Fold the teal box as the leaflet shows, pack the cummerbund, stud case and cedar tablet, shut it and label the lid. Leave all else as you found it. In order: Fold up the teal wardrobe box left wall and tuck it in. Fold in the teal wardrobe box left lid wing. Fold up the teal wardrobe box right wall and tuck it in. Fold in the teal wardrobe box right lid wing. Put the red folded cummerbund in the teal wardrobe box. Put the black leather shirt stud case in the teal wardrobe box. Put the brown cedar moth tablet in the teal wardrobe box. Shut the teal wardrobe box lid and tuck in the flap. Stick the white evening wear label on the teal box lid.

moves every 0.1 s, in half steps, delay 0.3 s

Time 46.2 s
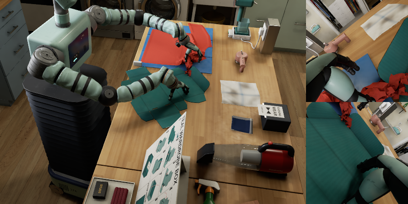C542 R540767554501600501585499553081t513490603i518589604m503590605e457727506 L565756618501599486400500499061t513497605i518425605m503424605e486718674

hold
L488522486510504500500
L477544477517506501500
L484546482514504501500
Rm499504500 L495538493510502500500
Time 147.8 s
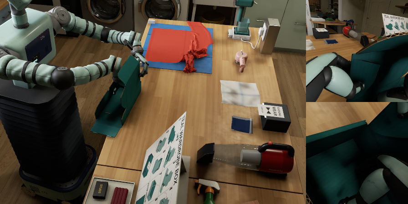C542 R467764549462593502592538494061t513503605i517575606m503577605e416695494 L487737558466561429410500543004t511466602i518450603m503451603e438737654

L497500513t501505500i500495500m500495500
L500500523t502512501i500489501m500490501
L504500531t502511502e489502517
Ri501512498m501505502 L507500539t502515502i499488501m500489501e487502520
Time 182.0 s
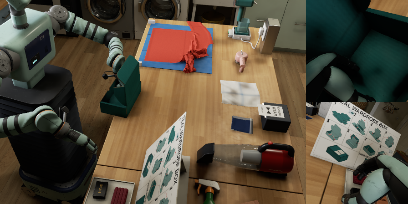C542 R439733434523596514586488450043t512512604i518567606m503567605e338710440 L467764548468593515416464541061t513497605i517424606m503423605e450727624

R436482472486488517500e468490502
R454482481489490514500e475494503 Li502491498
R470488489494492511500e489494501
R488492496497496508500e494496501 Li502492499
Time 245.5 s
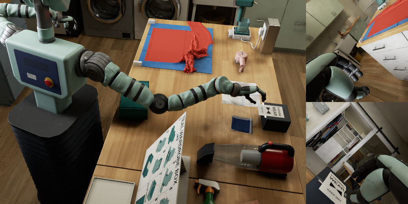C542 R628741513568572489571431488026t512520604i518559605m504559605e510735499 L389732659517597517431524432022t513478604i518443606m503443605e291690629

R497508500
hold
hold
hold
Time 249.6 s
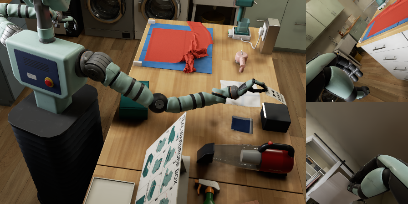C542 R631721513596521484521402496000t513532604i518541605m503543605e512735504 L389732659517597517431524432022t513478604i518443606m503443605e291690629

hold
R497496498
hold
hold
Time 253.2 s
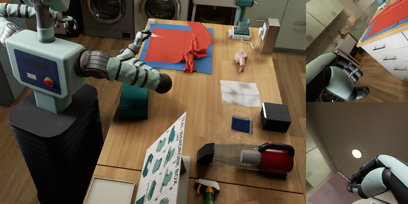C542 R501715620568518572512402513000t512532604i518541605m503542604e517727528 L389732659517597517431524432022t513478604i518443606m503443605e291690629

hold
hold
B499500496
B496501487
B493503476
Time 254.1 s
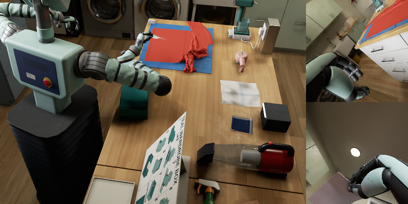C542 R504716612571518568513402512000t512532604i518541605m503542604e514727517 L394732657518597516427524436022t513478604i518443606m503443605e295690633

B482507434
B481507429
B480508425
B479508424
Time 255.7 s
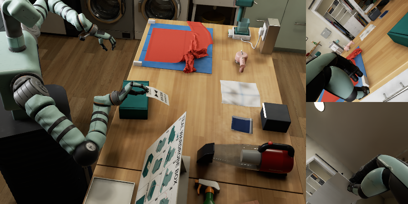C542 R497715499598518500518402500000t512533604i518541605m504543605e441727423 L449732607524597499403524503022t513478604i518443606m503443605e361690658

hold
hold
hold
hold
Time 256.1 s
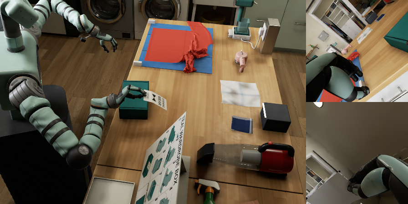C542 R497715496598518498518402499000t512533604i518541605m504543605e439727422 L450732606524597499403524505022t513478604i518443606m503443605e362690658

hold
hold
R495498503 L501498496500502500500
R473502527 L513498480503516502500
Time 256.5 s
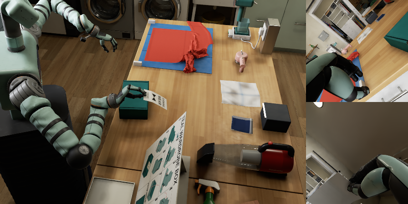C542 R496715496598518498518402499000t512533604i518541605m504543605e439727422 L450732606524597499403524505022t513478604i518443606m503443605e362690658

R451508553 L526500464503528505500
R445512563e512554566 L534502458503534505500
R447516567e511550573 L535502456503536505500
R453520570498500499500e506548576 L535502456503534505500
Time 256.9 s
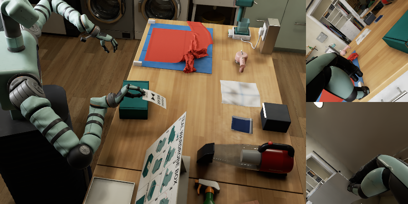C542 R492716500598518498518402499000t512533604i518541605m504543605e440733428 L452732603522597498404522514022t513478604i518443606m503443605e367692657

R457522571i499495498m500499500e501544580 L533500455505534504500
R461526571500500500500e496540579 L532500454505534504500
R464530571e492536578 L533500455503534505500
R469534572500500503500e489532575 L533502455505536507500
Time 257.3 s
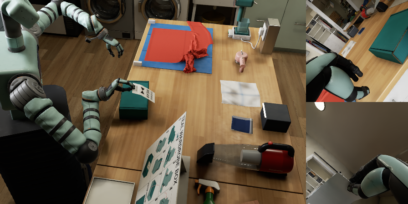C542 R482721516598517497517402500000t512533604i518541605m504543605e442744445 L460734593517598496410517539022t513478604i518443606m503443605e379695654

R476534565 L533502455506536505500
R487520538500498503500 L535502456505534504500
R494506511 L533500455503534505500
Rt501505498m500497498 L532500454503534505500
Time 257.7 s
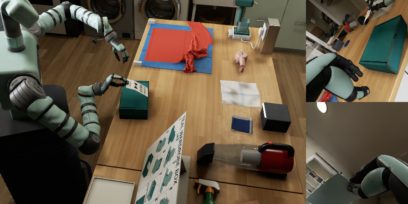C542 R474728532598518497518402499000t512533604i517541605m504543605e439752462 L468735583511599496423511563022t513478604i518443606m503443605e393698648

L533502452505534504500
L534502453505534504500
L535502456506534505500
L532502456506534505500
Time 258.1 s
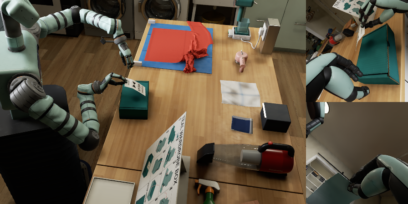C542 R473730536598519497519402500000t512532604i517541605m504543605e438752463 L475736573506600496443506582022t513478604i518443606m503443605e406700638

L531500458505532504500
L518498474502520501500
hold
Rm500499499
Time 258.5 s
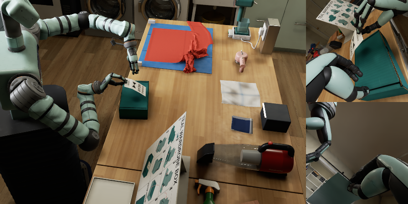C542 R474730536598519498519402500000t512532604i517541605m504543604e438752463 L483737564500600500466501594022t513478604i518443606m503443605e418701624

hold
L497498500
hold
hold
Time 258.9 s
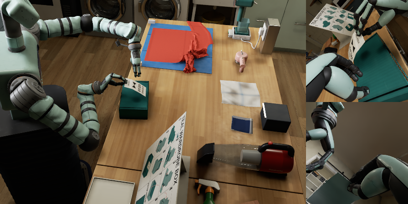C542 R473730536598519498519402500000t512532604i517541605m504543604e438752463 L485737561500600500472500596022t513478604i518443606m503443605e419701622

L497498498
L496498499
hold
hold
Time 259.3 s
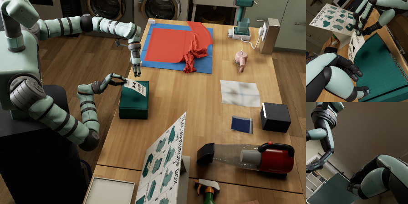C542 R474730536598519498519402500000t512532604i517541605m504543604e438752463 L485737561500600500472500596022t513478604i518443606m503443605e419701622

hold
R494522501500496500500
R492548501500494500500 L499498492
R488554498500496500500 L505502458500498500500
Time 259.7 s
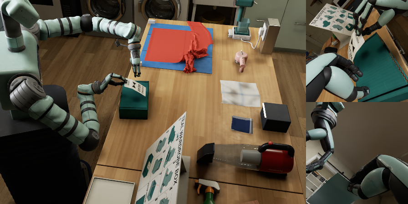C542 R473730536598519498519402500000t512532604i517541605m504543604e438752463 L485737561500600500472500596022t513478604i518443606m503443605e419701622

R486554499499498504500e480516497 L511506425500494500500
R490548497500500513500e482514501 L510516411
R494536498501500524500 L504528411500498500500
R496520499499500530500 L496544428
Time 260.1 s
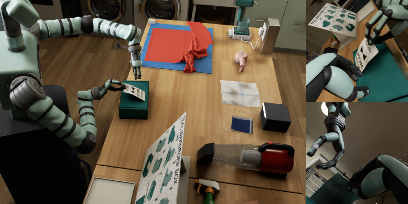C542 R471742536598520500520402501000t512532604i517541605m504543604e434756461 L486738553500600500470500595022t513478604i518443606m503443605e422701617

R496508502499500530500 L490552451
R498500503501500518500 L491544475
L495532493
L497516500
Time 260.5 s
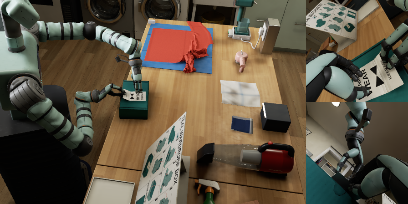C542 R471749536592540500540408500000t512532604i517541605m504543604e430759462 L486748537499600500469500595022t513478604i518443606m503443605e426706607

Li500499500
hold
Lm500498501
Rt500505499i500496499m500499500 Li500498500
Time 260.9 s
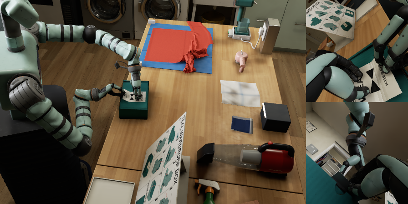C542 R471749536591542501542409500000t513532604i517541605m504543604e429759462 L486751536500600499469501595021t513478604i518444605m503444605e425708606

R496494499t500502500i500499500
R496492499t500499500i500501500m500501500
Rt500499500i500503501m500502500 Lm500497501
Rt500498499i500503500m500503500 Lt499501501
Rt500498499i500506501m500503500
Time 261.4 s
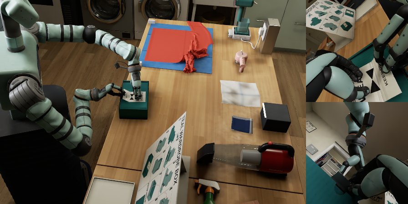C542 R470749536591542501542409500000t513531604i518542605m504542604e430759462 L486751536500600499469501595022t513478604i518444605m503444605e425708606

Rt500495499i500508499m500507500 Li500499501
Rt500493500i500510500m500509501 Lt499502501i500499501m501497502
Rt500493500i500508500
Rt500495500 Lt499503500
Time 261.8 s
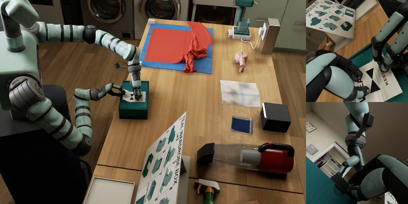C542 R470748536591542501542409500006t513527604i518545606m504546604e430759462 L486751536500600500469500595021t513477604i518443605m503443605e425708606

R494494501499500502500t500494500i500503500m500502500
R493490499
R490488500500500503500 Lm499497501
R487488500t500497500m500501500
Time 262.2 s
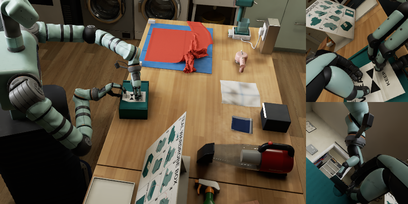C542 R470748536591542500542409500019t513523604i518554605m504554605e430759462 L486751536500600500469500595022t513478605i518444606m504443605e425708606

R486490499t500501500 Lm499496502
R490494500t500504500 Li500498500
R490496500t500505500 Li501498500
R489496501500500497500
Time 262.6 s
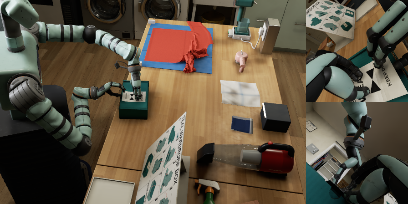C542 R468746536590543500543410500025t513518604i518555605m504555605e429759462 L486751536500600499469501595022t513478604i517444605m504443605e425708606

R490496500
hold
Li500499500
hold
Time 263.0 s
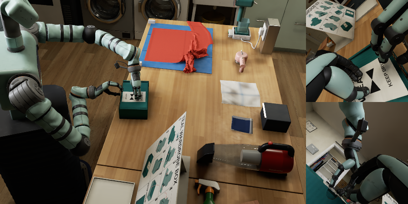C542 R466746536591542500542409500020t513522604i518555605m504555605e428760463 L486751536500600499469501595023t512478604i518442605m503443605e425708606

hold
Li499500500
Lm500496502
R499498502
R500498503
Li500501500
hold
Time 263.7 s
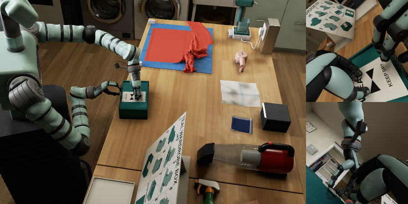C542 R466746536591542500542409500020t513523604i518555605m504555605e428760463 L486751536500600499469501595023t512478604i517442605m503444605e425708606

hold
R472494500501502496500t500495500i500505500m500505500e493504509 L519508502m500495502
R447488499501504493500t500490500i500511500m500511500e480512515 L537506501502502501500
R451480482499504494500t500490500i500511500m500511500e482512501 L544506502t498502500
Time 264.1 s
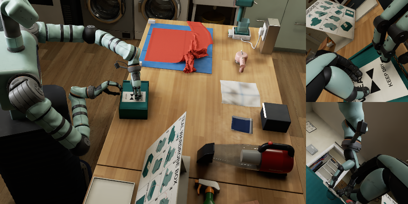C542 R466746536591542500542409500020t513523604i518555605m504555605e428760463 L486751536500600499469501595023t513478604i517442605m504444605e425708606

R465476467e488506483 L541508499501504498500t498501500
R481484475e494502485 L526508500
L512508502t497499500
R501500498 Lt498496500i500501500m499499501
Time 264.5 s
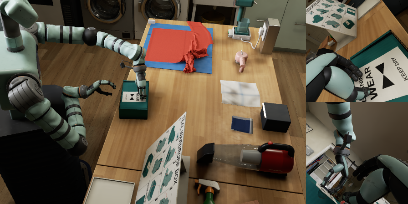C542 R455742533592539498539408500041t513513604i518566605m504566605e424762463 L494751535500600499471501596025t514481605i517443605m504444605e428707596

Lt499491498i500504499m500501500
L498508503t499490498i500505499m500503499
L478508503
L455508502t500496499i500501500m500501500
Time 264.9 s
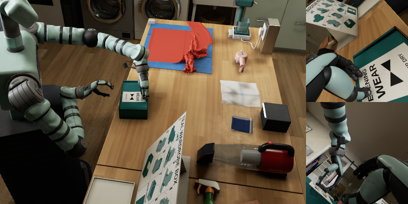C542 R455741531592539498539408499043t513512604i518567605m504567605e424762462 L495751535500600500471500596023t514480605i517445605m504443605e428707595

L442506502t501500500i500499500
L443506504t502502501i500498501
R497496500 L462506503500500503500t501503501i500497501m500499501
hold
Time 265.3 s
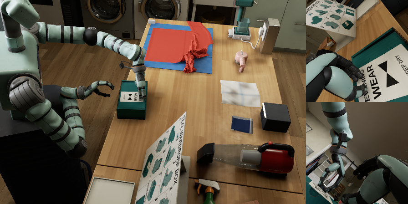C542 R455742531592539498539408499043t513512604i518567605m504567605e424762462 L488751535501600500471500596014t512473603i517448604m504445604e426708604

Li501497501m500498501
Lt501503501
R498504503500498500500t500503500i500497500m500498500
R496532518501488498500t500506500i500492500m500492500
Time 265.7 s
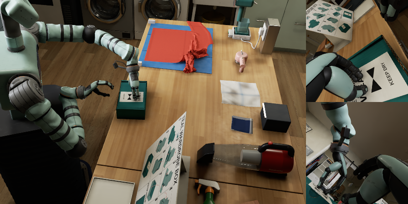C542 R455741531592539498539408499043t513512604i518567605m504567605e424762462 L484751536500600500471500596015t512474603i517447604m504445604e425709607

R498562532500480497500m500490500 Li500497501
R501570524500484497500i500495500m500496500e504496488
R508564509500492500500t500503500i500496500m500496500e500500490 Lt501503501
R522552502t500503500e499500492
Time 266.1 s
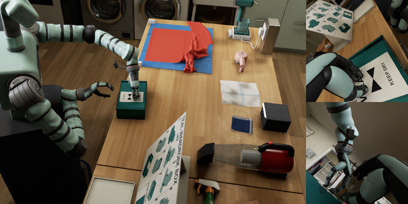C542 R455749535593538506537407502032t513516604i518561605m504561605e424762460 L484751536500600500471500596016t512474604i518447605m504445604e425709607

R530540498t500503500e505496494 L493506502
R520520498t500501500i500498500 L470506502
R506504499t500508498i500493498m500497499 L446506501500502500500e486498537
Rt501515496i500490497m500496499 L435506502i500498500e483498540
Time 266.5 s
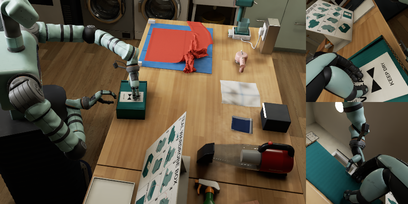C542 R459761537592537509537407504025t513520604i518557605m504557605e424762459 L483751536500600500471500596016t512474604i517447605m504445604e425709607

Rt501514496m500496499 L436502503502502501500t501502500
Rt499495502i500506502m500503502 L459482501
Rm499505502 L484460500
Rm499506502 L496466499t500502500i500499500
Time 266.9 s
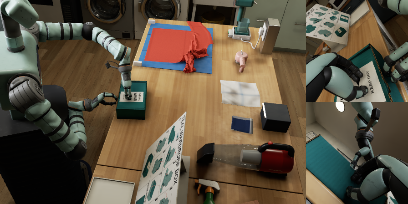C542 R460762537592537509537407504006t514532601i518548603m504552604e425761458 L471752536501600500472500596019t511475604i517444605m504444605e421708616

Rt500496501 L497486500
Ri500501500m500501500 L497496500
hold
hold
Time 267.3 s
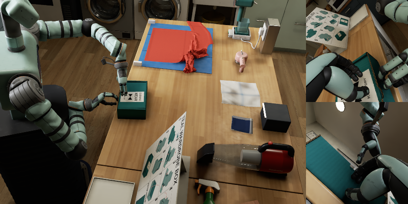C542 R460762537592538509537407504022t512522604i518556606m503558606e425761458 L470746536500600500472500596022t513478604i517443605m504443605e421704617

Rm500499500 L497496500
R496496499
hold
hold
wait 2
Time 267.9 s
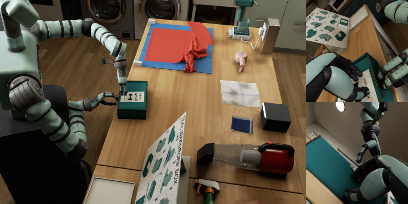C542 R460762537592538509537407504023t513522605i518557606m503557605e425762458 L469746536500600500472500596023t513478604i517443605m504443605e421704617

R462484493t500498500i500502500m500502500 L501472534t500503500i500497500m500496500
R430466483500500503500t500492500i500508500m500508500 L503450571
R448438469500502510500t500487500i500513500m500513500e490504484 L500448584t500508500i500492500m500492500
R481414459498504519500t500483500i500516500m500516500e508492481 L499456588t500513500i500488500m500488500
R498404455497504526500t500482500i500517500m500518500e506494489 L499466591500492500500t500517500i500484500m500484500
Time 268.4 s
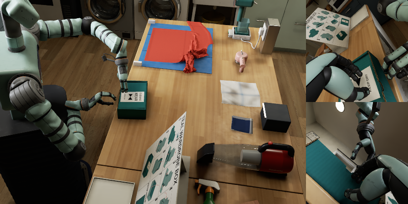C542 R453759535592539509539408504028t513519605i518560606m503559605e421763457 L470741544500600500472500596027t512480604i517441605m504441605e419701622

R500410454499504524500t500484500i500517499m500518500e500500503 L496474592500484500500t500518500i500483500m500483500
R500444472499504514500t500485498i500513498m500515499 L490478587502476501500t501515500i500483500m500482500
R497478490 L487480581502470501500t500513499i500488499m500487500
Ri500504499 L484484574500466500500t500508499i500493499
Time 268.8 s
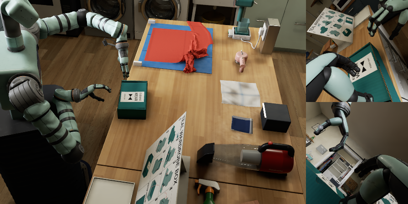C542 R450740525583555507555416504070t512498605i518581606m503581606e422763455 L470733564501600500466501594061t512497604i518424605m504424605e410698634

R498498499500500497500 L483488566500466500500
L484492559500468500500
L487496551499470502500m500499500
L492496529502482501500
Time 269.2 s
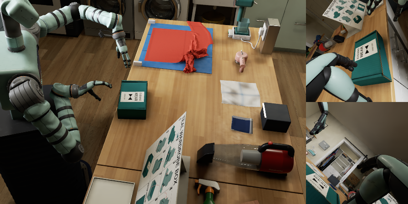C542 R450738524583556505556417504081t512489603i518589604m503590605e422763456 L467730581501600500444501583081t512510603i518411604m503411605e398694645

L497496508502494501500
hold
L500498497
hold
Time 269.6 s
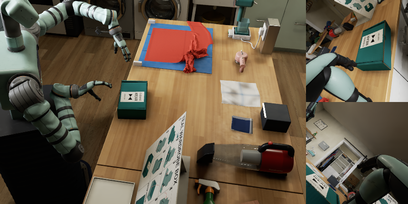C542 R450738524583556505556417504081t512489603i518589604m503590605e422763456 L466730589500600500432500574081t512510603i518411604m503410606e392692649

hold
hold
hold
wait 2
R497496498
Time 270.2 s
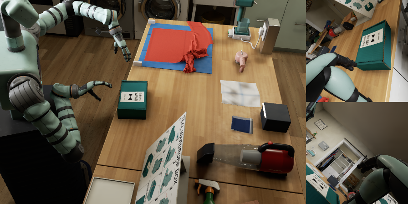C542 R450738524583556505556417504081t512489603i518589604m503590605e422763456 L466730589500600500432500574081t512510603i518411604m503410606e392692648

hold
hold
hold
R500498497
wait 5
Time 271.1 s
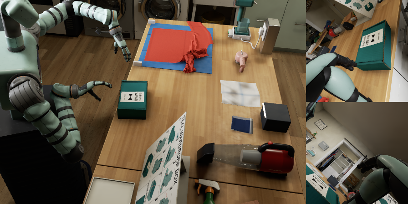C542 R450738524583556505556417504081t512489603i518589604m503590605e422763456 L466730589500600500432500574081t512510603i518411604m503410606e392692648

hold
hold
hold
hold
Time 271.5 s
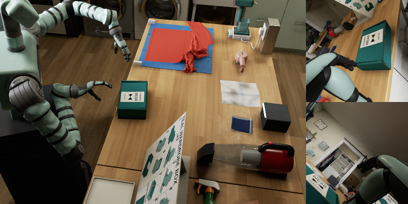C542 R450738524583556505556417504081t512489603i518589604m503590605e422763456 L466730589500600500432500574081t512510603i518411604m503410606e392692648

hold
hold
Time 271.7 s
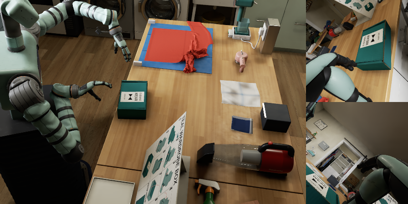C542 R450738524583556505556417504081t512489603i518589604m503590605e422763456 L466730589500600500432500574081t512510603i518411604m503410606e392692648

hold
hold
hold
hold
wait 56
done
